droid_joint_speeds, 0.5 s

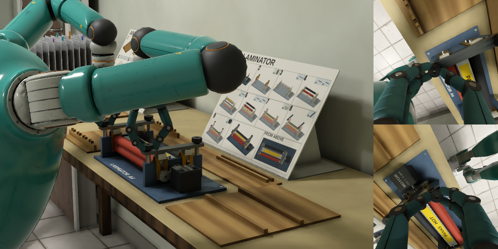R joints 118 67 -66 136 107 -91 -56, 345 -119 913, 1 0 -100, -89 47 0, 13, tips 0 -16 145, 12 15 146, -12 14 146. L joints 141 76 -94 138 -69 77 56, 347 148 914, 0 0 -100, 87 -50 0, 13, tips 0 15 145, 12 -16 146, -12 -14 146. Torso joints 363. Base. Camera -274 -1378 1308, 48 84 -24, 87 -50 0

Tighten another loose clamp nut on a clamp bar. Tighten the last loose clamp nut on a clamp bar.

[0.13, 0.04, -0.16, 0.02, 0.02, 0.10, 1.94, 1.00, 0.000, 0.000, 0.000, 0.000, 0.000, 0.000, 0.000, 0.000, 0.000, -0.17, -0.01, 0.20, 0.01, -0.03, 0.09, -1.91, 1.00, 0.000, 0.006, 0.002, 0.000, -0.006, 0.004, 0.000, -0.005, 0.003, 0.000, 0.000, 0.000, 0.000]
